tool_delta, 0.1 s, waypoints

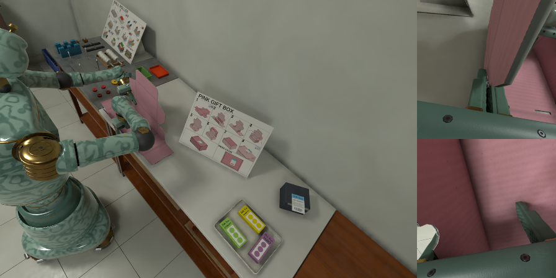R -286 966 785, 0 100 0, 73 0 68, 80. L -271 918 980, 61 35 -71, -76 0 -65, 4. Base. Camera 981, 13 76 63, 99 -17 0

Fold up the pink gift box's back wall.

R499500504501500500501 L499497501501499501501 B500500500
